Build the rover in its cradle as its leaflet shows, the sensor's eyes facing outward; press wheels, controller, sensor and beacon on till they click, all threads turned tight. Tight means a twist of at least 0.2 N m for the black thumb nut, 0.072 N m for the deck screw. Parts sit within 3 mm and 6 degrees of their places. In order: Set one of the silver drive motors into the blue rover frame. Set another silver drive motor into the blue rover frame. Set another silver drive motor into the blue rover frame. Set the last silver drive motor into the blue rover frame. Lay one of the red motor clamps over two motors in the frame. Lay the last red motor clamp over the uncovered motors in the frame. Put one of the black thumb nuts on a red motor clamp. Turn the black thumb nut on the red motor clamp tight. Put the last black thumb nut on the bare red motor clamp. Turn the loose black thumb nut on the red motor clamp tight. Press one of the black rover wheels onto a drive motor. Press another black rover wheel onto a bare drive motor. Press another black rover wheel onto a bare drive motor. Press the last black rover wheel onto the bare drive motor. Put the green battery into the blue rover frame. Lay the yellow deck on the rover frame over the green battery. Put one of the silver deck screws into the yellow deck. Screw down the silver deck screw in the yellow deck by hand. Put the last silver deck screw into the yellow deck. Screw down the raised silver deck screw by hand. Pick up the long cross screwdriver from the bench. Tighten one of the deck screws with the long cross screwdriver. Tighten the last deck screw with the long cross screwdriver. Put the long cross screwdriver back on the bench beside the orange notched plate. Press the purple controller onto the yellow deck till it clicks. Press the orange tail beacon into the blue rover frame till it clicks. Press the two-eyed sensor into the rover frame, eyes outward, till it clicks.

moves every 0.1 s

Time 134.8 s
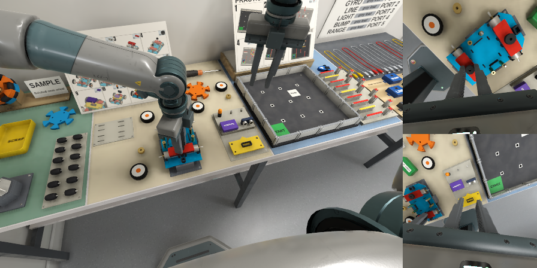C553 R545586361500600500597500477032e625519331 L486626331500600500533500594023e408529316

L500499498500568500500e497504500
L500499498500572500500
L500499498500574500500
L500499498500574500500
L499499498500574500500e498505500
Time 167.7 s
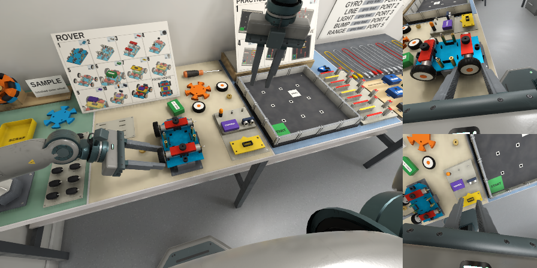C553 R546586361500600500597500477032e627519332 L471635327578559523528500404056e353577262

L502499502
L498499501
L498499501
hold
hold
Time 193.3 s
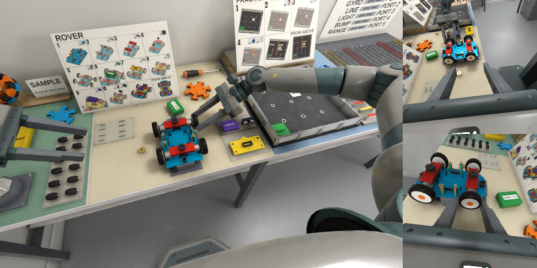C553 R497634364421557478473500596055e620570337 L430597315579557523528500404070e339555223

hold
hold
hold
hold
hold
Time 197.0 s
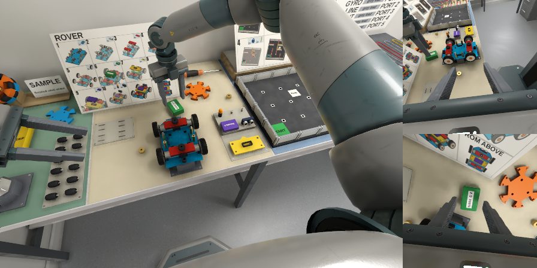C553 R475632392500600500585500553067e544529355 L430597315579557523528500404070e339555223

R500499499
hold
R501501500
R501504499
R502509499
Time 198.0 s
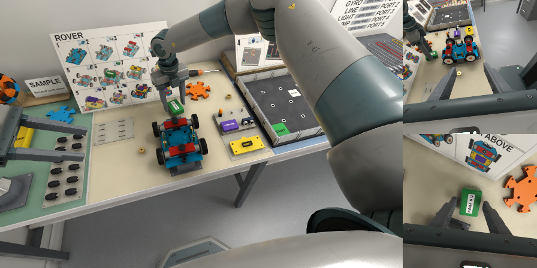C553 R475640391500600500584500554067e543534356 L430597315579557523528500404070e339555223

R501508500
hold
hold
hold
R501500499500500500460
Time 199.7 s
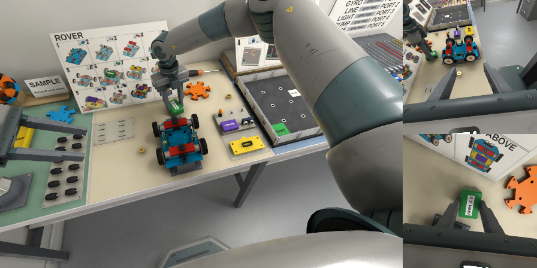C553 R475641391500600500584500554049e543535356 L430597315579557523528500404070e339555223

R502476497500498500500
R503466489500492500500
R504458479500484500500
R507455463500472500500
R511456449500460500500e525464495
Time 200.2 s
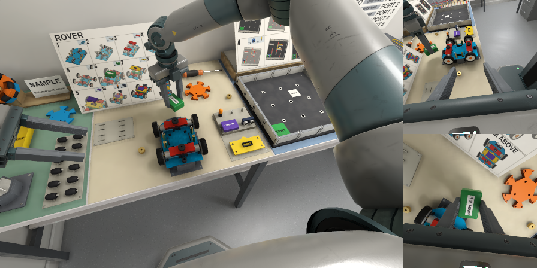C553 R476627384500600501572500570049e548526355 L430597315579557523528500404070e339555223

R514465436499450500500e527467494
R515474428499443500500
R515486424499440499500
R515495425499441499500
R513505436499450499500
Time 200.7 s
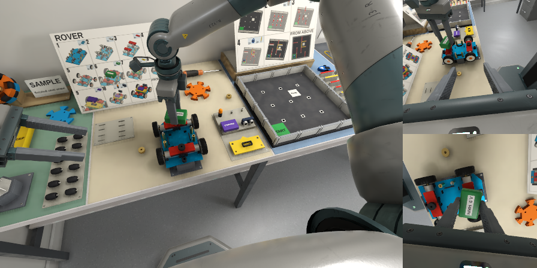C553 R482619356500600501501499600049e558515353 L430597315579557523528500404070e339555223

R510512449499461500500
R507515468499475500500e499509503
R504514482e495507502
hold
hold
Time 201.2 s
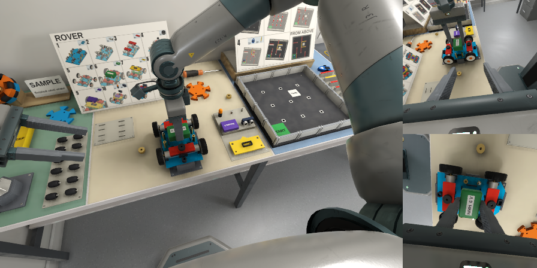C553 R484625345500600500473500596049e558516354 L430597315579557523528500404070e339555223

R501500499500499500500
hold
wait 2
R501499499
R500500499500500501500
R500502499
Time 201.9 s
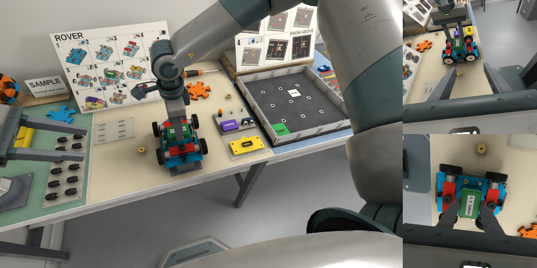C553 R484625345500600500472500596049e558517354 L430597315579557523528500404070e339555223

R500505499
R500509499500500501500
R500511499
R500513499
R501513499
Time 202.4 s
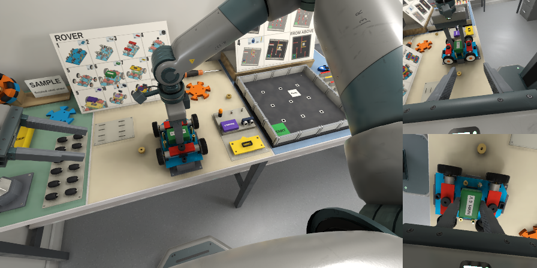C553 R483629345499600500472500596049e558519355 L430597315579557523528500404070e339555223

R501511499
R501508499
hold
R501501499
hold
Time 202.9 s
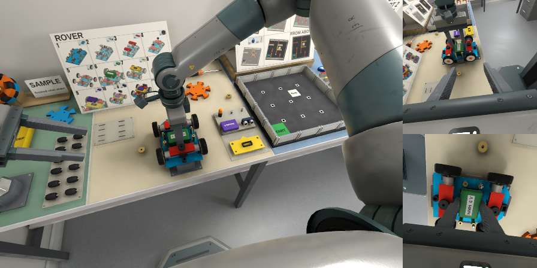C553 R483632345499600500472500596049e557522355 L430597315579557523528500404070e339555223

hold
R501500499500500501510
R501500499500500501507
hold
hold
R501498500
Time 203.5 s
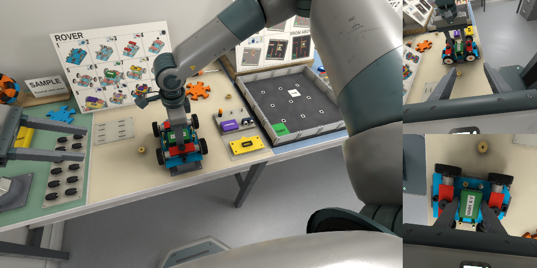C553 R483632345498600500472500596056e557522355 L430597315579557523528500404070e339555223

R501495500
R501490500
R501484499
R504478499
R508475499
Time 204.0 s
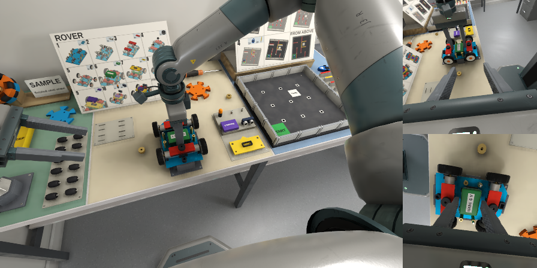C553 R484627345498600500472500596056e559520355 L430597315579557523528500404070e339555223

R520476499
R535482499e534487495
R551489499500500499478e547490494
R564496498e558494492
R571502497e565500489
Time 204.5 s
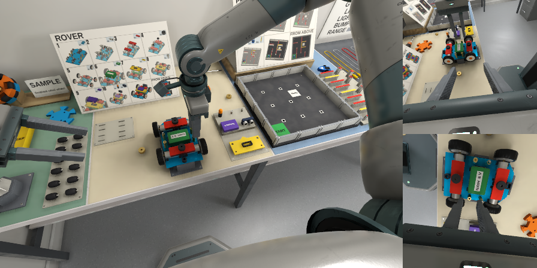C553 R500622345499600500472499596034e573515352 L430597315579557523528500404070e339556223

R574508497e573513488
R575512497e577525485
R575514497e582535480
R573515497e578537475
R569515497500500499500e572534471
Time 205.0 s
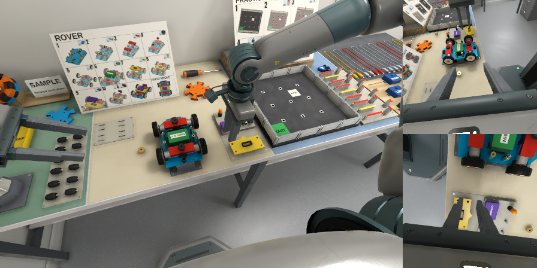C553 R530627345499600500472500596034e605523346 L430597315579557523528500404070e339555223

R559513498e559531472
R544510498e543526477
R528506499e528517484
Re514509492
R506500499
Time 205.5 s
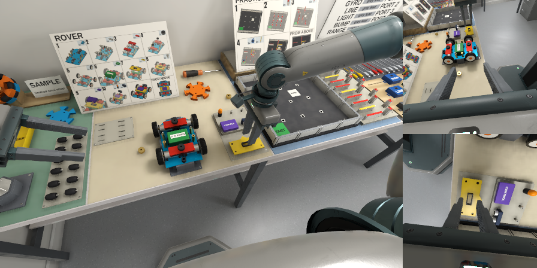C553 R544630345499600500472500596034e624533337 L430597315579557523528500404070e339556223

hold
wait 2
R501502499
R501506499
R501513499500499499500
R501518500
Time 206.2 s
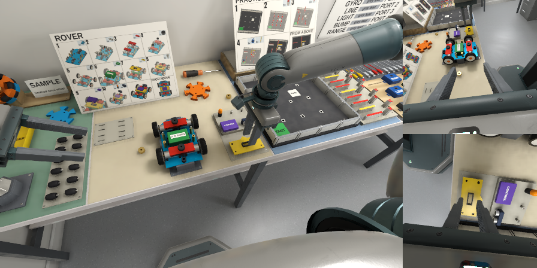C553 R545632344500600500472500596034e624534337 L430597315579557523528500404070e339556223

R501520500
R501519499
R501515499
R501511499
hold
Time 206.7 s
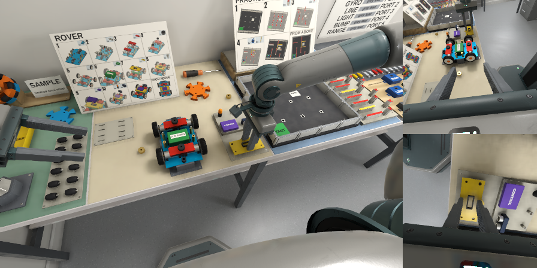C553 R545640344501600500471500596034e622538338 L430597315579557523528500404070e339556223

hold
hold
R500499499500500500466
hold
hold
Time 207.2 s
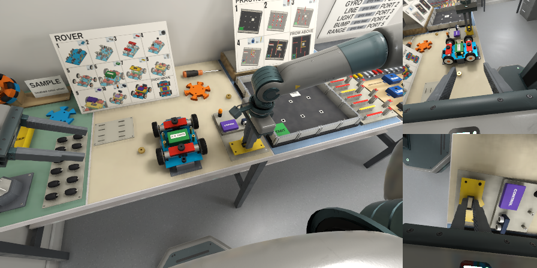C553 R545640344501600500471500596016e622539339 L430597315579557523528500404070e339556223

hold
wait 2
R500497500
R500494500
R500488500
R497482499
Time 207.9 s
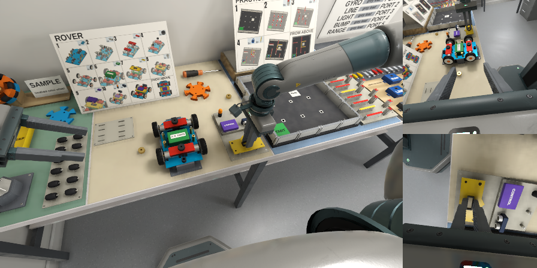C553 R545638345500600500471500596016e622538338 L430597315579557523528500404070e339556223

R488475499e490484505
R477470499e480480511
R462467500e465476519
R450466500e453476524
R441469501e442478527
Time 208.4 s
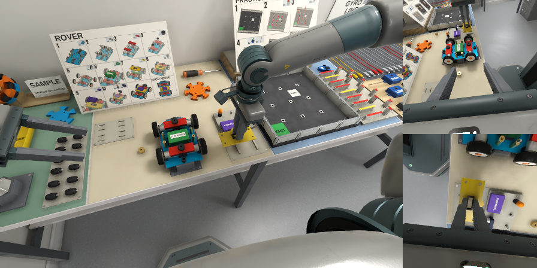C553 R532626345501600500471500596016e613530343 L430597315579557523528500404070e339556223

R436474500500501500500e437482527
R432482500e432485525
R430488500e430491523
R429494500e428496520
R429497500e428498516
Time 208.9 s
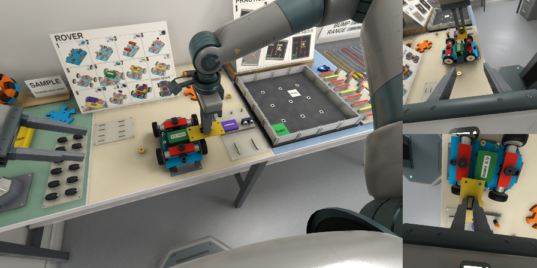C553 R504620345501600500472501596016e586524353 L430597315579557523528500404070e339556223

R434500500
R442501500
R457502500
R472502500
R486502499
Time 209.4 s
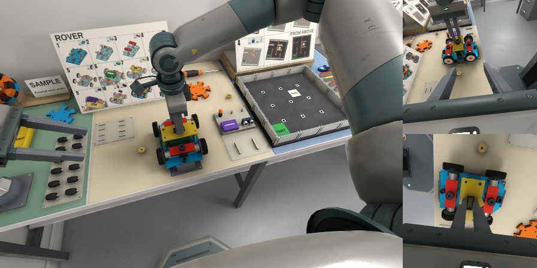C553 R485621345501600500472501596016e564525356 L430597315579557523528500404070e339555223

hold
hold
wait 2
R502500500
hold
R503503501
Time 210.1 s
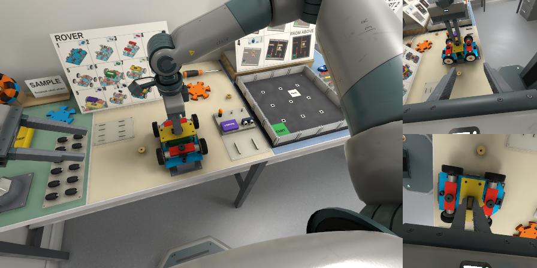C553 R484622345501600500472500596016e563526356 L430597315579557523528500404070e339555223

R503505501
R502509500
R502511500501501501500
R501510499
R501508499
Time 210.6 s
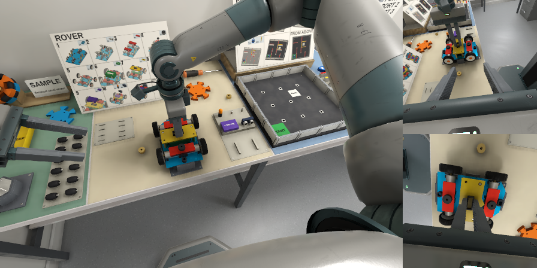C553 R484625346500600501473500596016e563528357 L430597315579557523528500404070e339555223

R501505500500500500500
hold
hold
hold
R501501500500500500510
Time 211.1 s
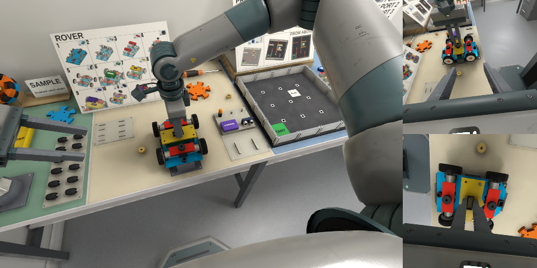C553 R484626346500600500473500596018e563529357 L430597315579557523528500404070e339556224

hold
R501500499
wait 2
R501497499
R501494499
R501487499
R502481500
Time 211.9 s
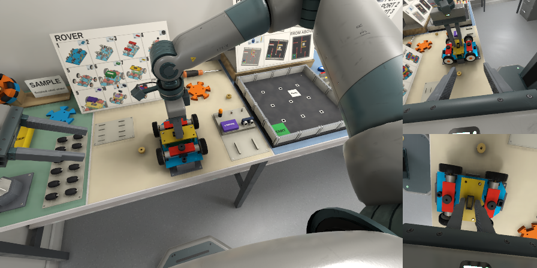C553 R484625346500600500473500596026e563528357 L430597315579557523528500404070e339555223

R506479502500496500500
R513481507500492500500
R525487515500482500500e527494497
R538495524500473501496e540500496
R550502531500465500500
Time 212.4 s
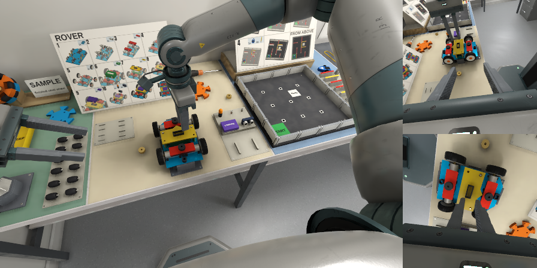C553 R490619350500600500457500590022e571524356 L430597315579557523528500404070e339555223

R557507536500460500500
R561509538500457500500
R562510539500455500500
R562510539501454500500e552513486
R562510539501454500500e547511485
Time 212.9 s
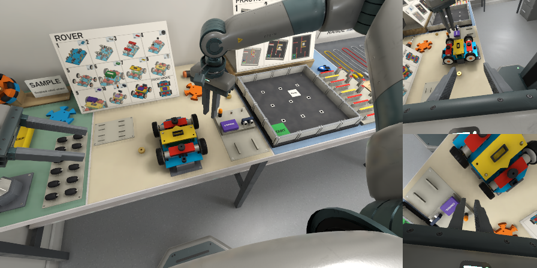C553 R513622365500600500414500551022e594530352 L430597315579557523528500404070e339555223

R562510539501454500500
R562510538501455500500
R560510537501457499500
R555509534501461499500
R543507527500469499500
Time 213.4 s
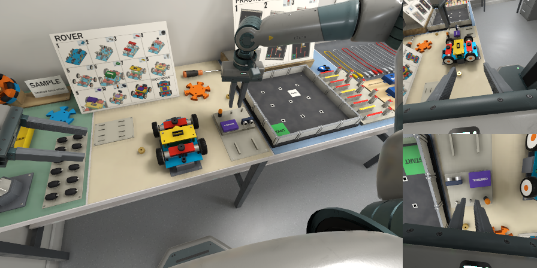C553 R537627381499600500400499492022e611535345 L430597315579557523528500404070e339556223

R530505518500478500500
R517502509500487500500
R508500504
hold
hold
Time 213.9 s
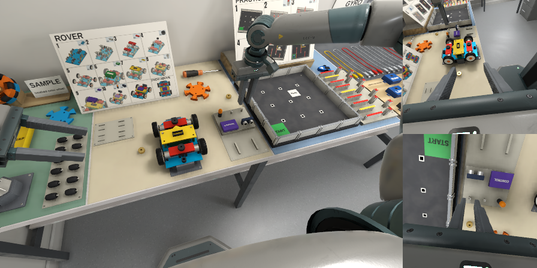C553 R545628386499600500404499472022e615537343 L430597315579557523528500404070e339556223

hold
R500502499
R500506499501500499500e495500503
R500513499e494504504
R500517499e494506504
R500520499e495510504
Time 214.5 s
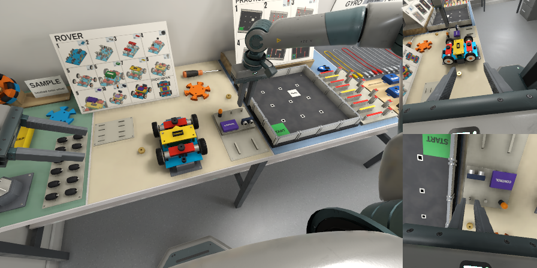C553 R545631386500600500404500472022e614538344 L430597315579557523528500404070e339556223

R501519499500499500500e496509503
R501516499
R501512499
hold
hold
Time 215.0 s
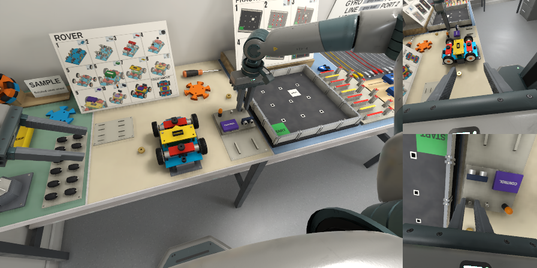C553 R545637386500600500404500471022e613540344 L430596315579557523528500404070e339555223

hold
R500499499500500500478
hold
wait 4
R501498499
R501495499
